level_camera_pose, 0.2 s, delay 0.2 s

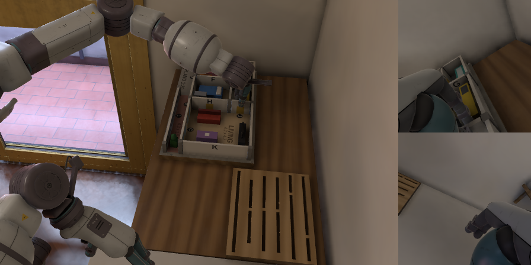R -165 792 428, 0 100 -1, 93 0 -37, 119, tips 21 -14 152, 30 130 154, 6 130 155. L 158 974 1180, 2 100 5, -8 6 -100, 2, tips 22 -45 153, 31 -67 155, 6 -69 154. Base. Camera 1042, 0 70 72, 100 0 0
R459698357500600499593500463119t500500500i500500500m500500500 L540743545502600505492506400002t500500500i500500500m500500500 B500500500

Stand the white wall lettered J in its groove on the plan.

L540744545502600505492505400005t500501500i500499500m500499500
